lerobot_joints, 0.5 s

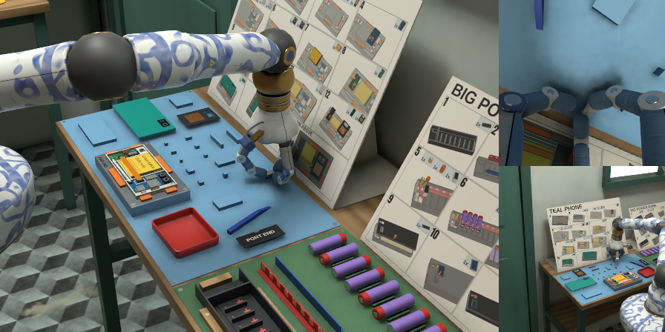R joints -118 -73 -111 72 -67 76 -72, 561 -285 9, 0 -1 -100, 23 97 -1, 18, tips 0 -16 131, 16 8 133, -15 8 133. Torso joints 479. Base. Camera -206 -1054 717, 57 62 -53, 73 -68 0
{"j1.pos": -117.9, "j2.pos": -72.8, "j3.pos": -111.3, "j4.pos": 72.3, "j5.pos": -66.9, "j6.pos": 76.0, "j7.pos": -72.4, "grip.pos": 13, "thumb_x.pos": 0.0, "thumb_y.pos": -16.3, "thumb_z.pos": 131.4, "index_x.pos": 16.0, "index_y.pos": 7.8, "index_z.pos": 132.6, "middle_x.pos": -15.4, "middle_y.pos": 8.0, "middle_z.pos": 132.6, "t1.pos": 479.0, "forward.pos": 0.0, "left.pos": 0.0, "turn_left.pos": 0.0}

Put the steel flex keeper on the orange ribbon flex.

{"j1.pos": -117.7, "j2.pos": -72.2, "j3.pos": -111.0, "j4.pos": 72.6, "j5.pos": -66.6, "j6.pos": 76.4, "j7.pos": -72.3, "grip.pos": 10, "thumb_x.pos": 0.0, "thumb_y.pos": -16.3, "thumb_z.pos": 131.3, "index_x.pos": 12.8, "index_y.pos": 7.1, "index_z.pos": 130.9, "middle_x.pos": -12.6, "middle_y.pos": 7.6, "middle_z.pos": 131.0, "t1.pos": 479.0, "forward.pos": 0.0, "left.pos": 0.0, "turn_left.pos": 0.0}
